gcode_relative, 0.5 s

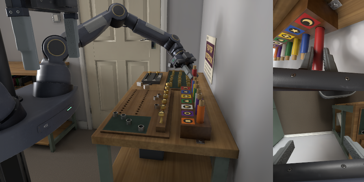R 377 -251 1091, 0 0 -100, 0 100 0, 110. L 654 372 907, 50 -58 -64, 76 65 0, 20. Base. Camera 589 -552 1136, -21 92 -32, 98 21 -3

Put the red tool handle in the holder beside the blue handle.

T2 G91 G1 X0.2 Y0.5 Z-33.6 A0.0 B0.0 C0.0 S10.4
